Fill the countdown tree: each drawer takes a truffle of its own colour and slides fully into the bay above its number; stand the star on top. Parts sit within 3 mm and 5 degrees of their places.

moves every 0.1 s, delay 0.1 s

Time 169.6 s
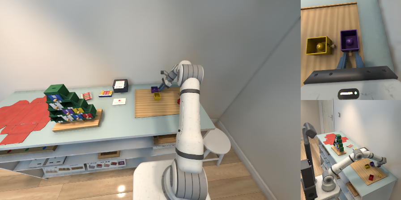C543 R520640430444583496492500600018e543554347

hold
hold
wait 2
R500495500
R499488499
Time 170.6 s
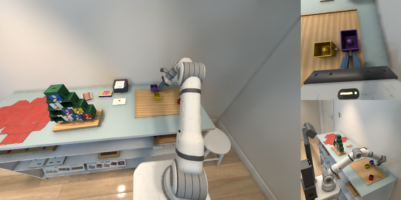C543 R517631427444583497495500600011e540545340

R456469455500509500500
R453473451500510500500
R451476450500511500500
R450479450499511500500
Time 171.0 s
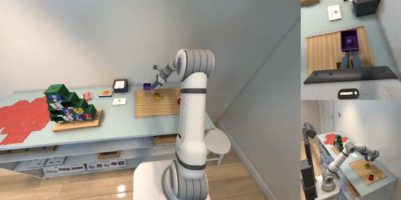C543 R500619409444583505509500600011e532528319

R450481449499512500500
R451482448499513501500
R452484447500515501500
R452485446500516500500
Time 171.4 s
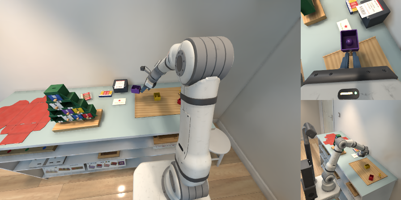C543 R480612389446583515526500597011e527517297

R452487445499517500500
R453489446499518500500
R459491450499517500500
R463493455500516500500
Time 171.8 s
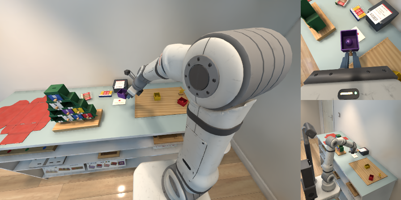C543 R460607368452583528549500587011e527513277

R467495460500516500500
R469497463499515500500
R471497466499514500500
R471498467499514500500
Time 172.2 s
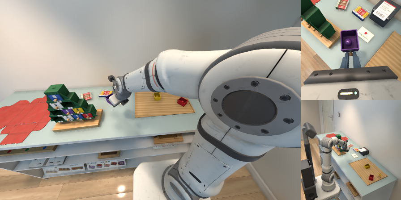C543 R447605352458583537566499575011e529513271

R468499467500514501500
R465500466500515501500
R461502464500515501500
R453504460500516500500
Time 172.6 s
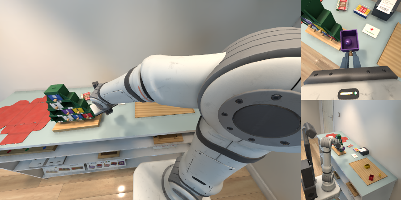C543 R433605338466583544579500561011e524513271

R446507458500517500500
R441510459500517501500
R440512461500515501500
R438515464500513501500
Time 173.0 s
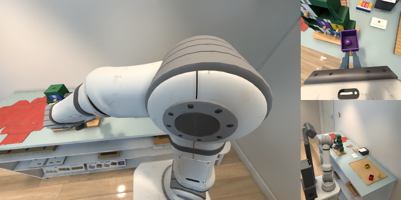C543 R412608322477583551591499542011e503517273

R436517467499512501500
R435520471499512501500
R436520477500511500500
R440521487500510500500
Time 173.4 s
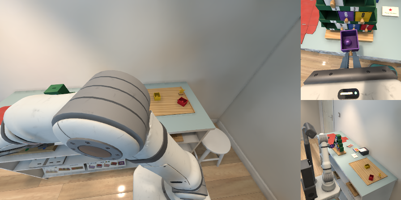C543 R386615309486583554597500525011e476531270

R446519499500508501500
R459516515500506501500
R472513526500504501500
R485509532
